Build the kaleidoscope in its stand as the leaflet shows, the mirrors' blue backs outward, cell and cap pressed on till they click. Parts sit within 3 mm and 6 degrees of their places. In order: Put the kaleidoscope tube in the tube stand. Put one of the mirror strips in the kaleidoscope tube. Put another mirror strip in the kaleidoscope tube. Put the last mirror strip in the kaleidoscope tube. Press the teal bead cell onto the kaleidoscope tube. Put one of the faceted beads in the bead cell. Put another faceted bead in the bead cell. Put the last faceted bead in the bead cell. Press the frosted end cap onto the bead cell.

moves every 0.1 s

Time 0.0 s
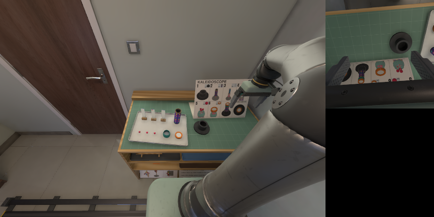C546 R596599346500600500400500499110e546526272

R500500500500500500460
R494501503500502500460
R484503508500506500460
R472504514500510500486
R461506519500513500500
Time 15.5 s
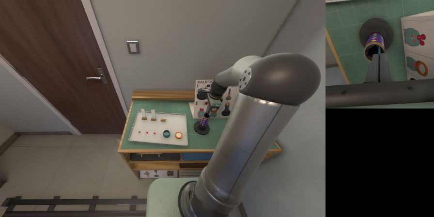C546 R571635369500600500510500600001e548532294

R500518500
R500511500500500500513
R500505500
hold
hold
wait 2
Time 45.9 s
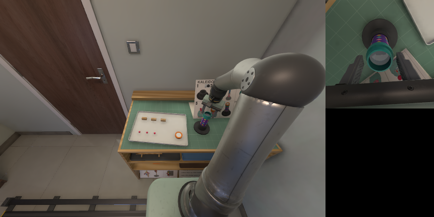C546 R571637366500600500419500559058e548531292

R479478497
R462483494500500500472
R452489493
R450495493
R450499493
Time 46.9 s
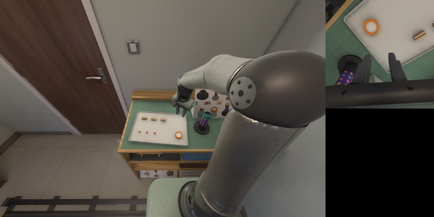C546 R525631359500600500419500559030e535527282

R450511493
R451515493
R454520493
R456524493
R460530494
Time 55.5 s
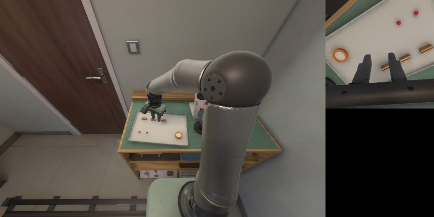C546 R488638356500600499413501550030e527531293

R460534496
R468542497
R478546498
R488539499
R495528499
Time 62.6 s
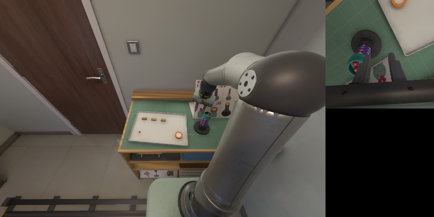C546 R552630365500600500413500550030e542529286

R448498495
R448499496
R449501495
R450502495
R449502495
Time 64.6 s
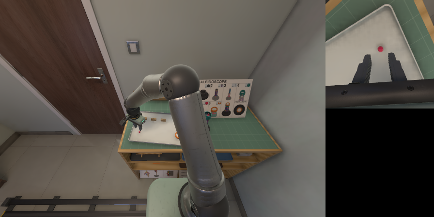C546 R457663356500600499413501550030e509545311

R499513500
R500504500
hold
hold
R501507501
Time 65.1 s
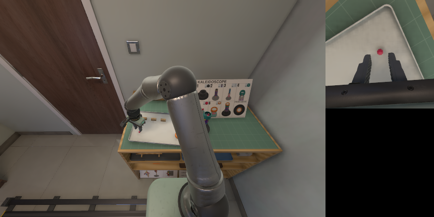C546 R456666356500600500413500550030e508546313

R501514501
R500517501
R500516500e497508509
R500513500e498506507
R500509500e498504504
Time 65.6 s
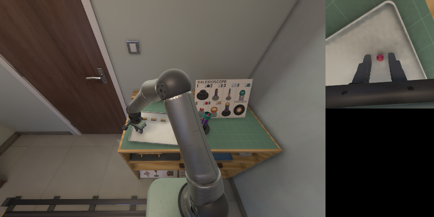C546 R457674356500600499413500550030e506550317

Re499502501
R500501500
R500500500500500500479
hold
hold
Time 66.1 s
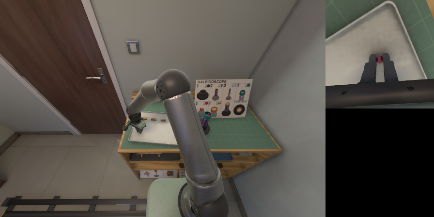C546 R456674356500600499413500550012e505551317

hold
hold
R500500500500500500496
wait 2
R500488500
R502474500
R506461500
R511454501
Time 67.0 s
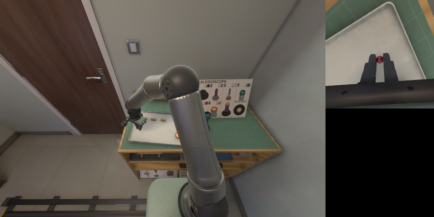C546 R458661356500600500413500550012e509545312

R518452502500500500500
R524455503
R532459504
R538463504
R542469504
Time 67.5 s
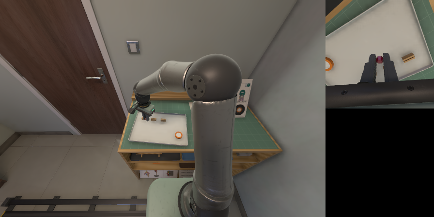C546 R475638358499600500413500550012e522534298

R545474504
R548479505
R550483505
R551486505
R552488505
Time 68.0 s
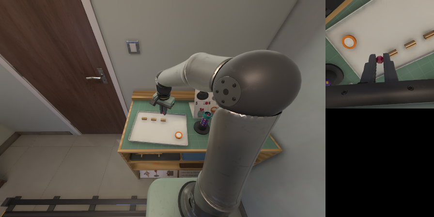C546 R502628361499600500413500550012e531529286

R553491505
R553493505
R553495506
R553497506
R553498505
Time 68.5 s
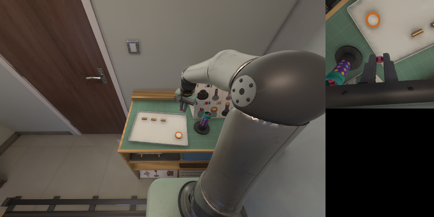C546 R532625363499600500413500550012e536527282

R553499505
R553500506
R553502506
R552505505
R549508505
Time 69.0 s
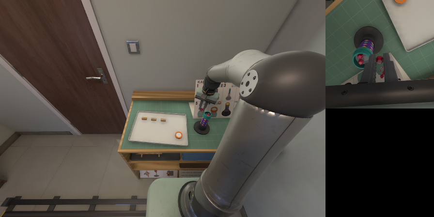C546 R558626366499600500413500550012e543529286

R535513503e515504511
R520515502
R509510501
R502503500
hold
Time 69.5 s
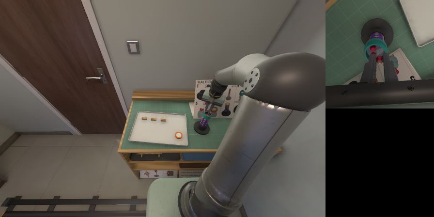C546 R569631367500600500413500550012e548531290

hold
R499506500
R499511500
R500511500
R500508499500500500510
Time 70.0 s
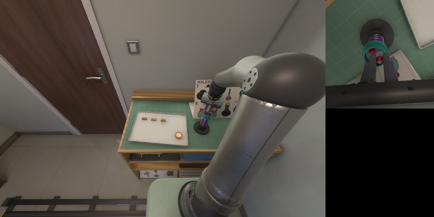C546 R569635367500600500413500550013e548531291

R500505500500500500508
hold
R500500500
hold
hold
hold
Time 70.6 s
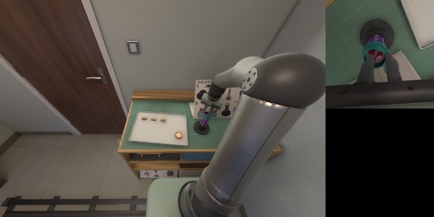C546 R569636367500600500413500550020e548531292

R495490498
R487481495500500500540
R471482488500500500540
R457491482500500500529
R451500480
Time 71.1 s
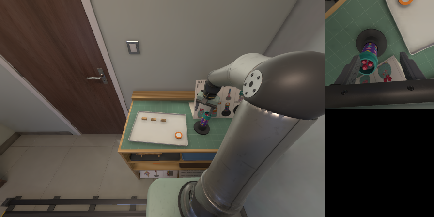C546 R557630362500600500413500550070e543528284

R451507479
R453516481
R456525482
R464535485
R472543488
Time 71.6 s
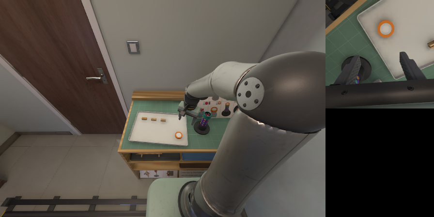C546 R532641352500600500413500550070e537527280

R481548492
R487549495
R494541497
R498529499
R499515499
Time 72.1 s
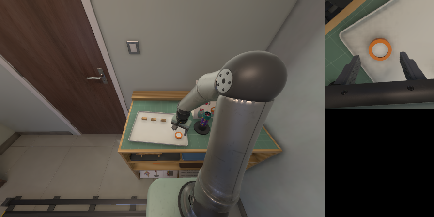C546 R526664349500600499413500550070e537532297

hold
hold
hold
R501507501
R501514501
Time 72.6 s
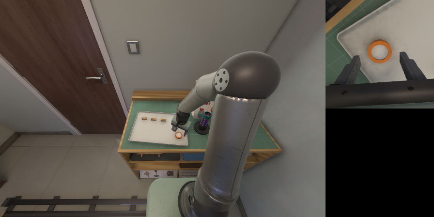C546 R526666349500600500413500550070e537533299

R501518501
R500518500
R500515500
R500510500
R500504500
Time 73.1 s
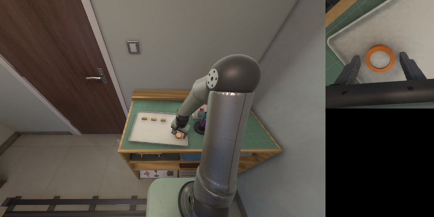C546 R526674349500600500413500550070e537537306

hold
hold
R501500500500500500460
R500500500500500500460
R500500500500500500460
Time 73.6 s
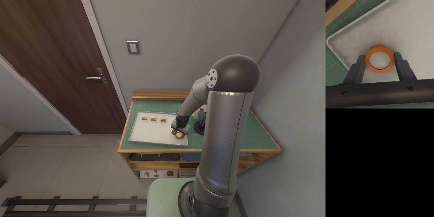C546 R526675349500600500413500550050e537537306

R500500500500500500490
R500500500500500500490
R500500500500500500490
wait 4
R500489500
R501476500
R502464501
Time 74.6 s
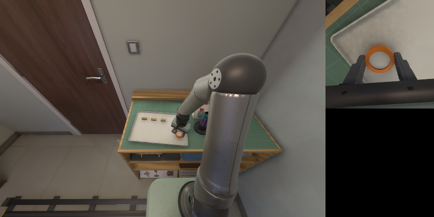C546 R526670349500600500413500550050e537535302

R503455502
R507451503
R511451503
R516453506
R521456508
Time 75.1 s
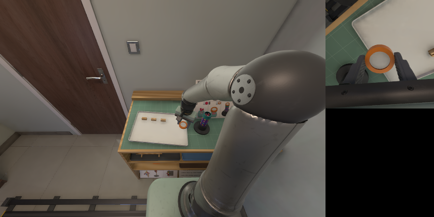C546 R531644351500600500413500550050e537527282

R528461511
R534466513
R540474514
R544482516
R547491517
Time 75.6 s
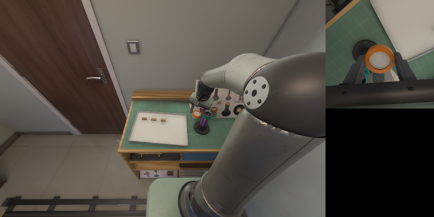C546 R551627358499600500413500550050e540527279

R546498517
R541507515
R534513512e517508518
R519514507
R507512503
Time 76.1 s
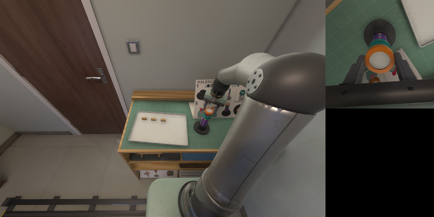C546 R570630365499600499413500550050e547530288

hold
R500502500
hold
hold
R500505501
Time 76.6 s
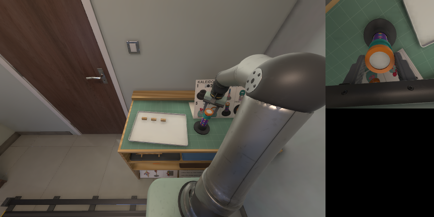C546 R571632365500600500413500550050e548530289

R500509501
R500510501
R499508500
R499508500
R500507500
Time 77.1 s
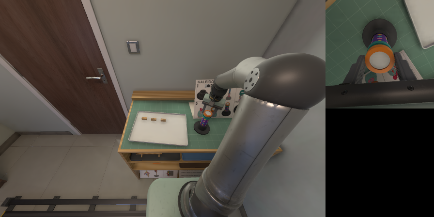C546 R570637366500600500413500550050e549531291

R500507500
R500508500
R500508500
hold
hold
R499505500
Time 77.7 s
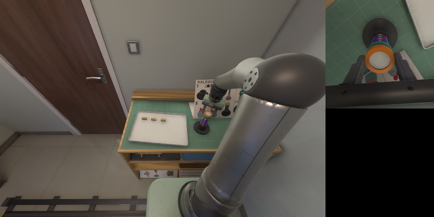C546 R571637366500600500413500550050e549532292

R499502500
R499500500
R500497500
hold
R500498500
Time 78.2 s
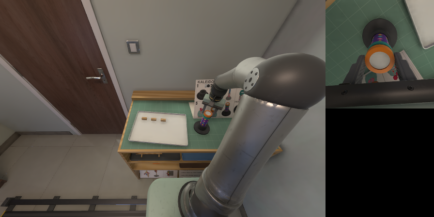C546 R571637366500600500413500550050e549531291

hold
hold
R500501500
R500503500500500500518
hold
hold
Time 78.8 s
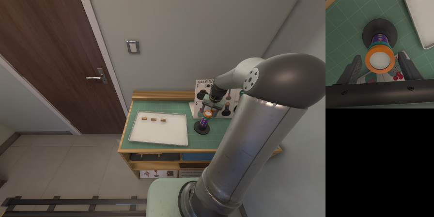C546 R571637366500600500413500550068e549531292

hold
hold
hold
R500492500
R500483500
